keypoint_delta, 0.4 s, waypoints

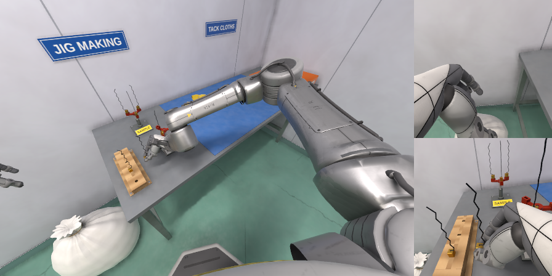R -256 472 357, -60 74 -29, -44 -1 90, 0, tips 17 38 134, 17 62 135, 7 47 71, -11 45 62. L -594 387 217, 31 92 26, 84 -13 -53, 49, tips 11 -6 134, 16 -96 136, 7 -47 80, -11 -43 71. Base. Camera 550, 0 71 70, 100 0 0

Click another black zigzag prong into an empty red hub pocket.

R577468546495501513500501505t501513496i502488496m500501497r500501498 L500500500496501502503500497t500500500i500501500m500500500r500500500 B500500500
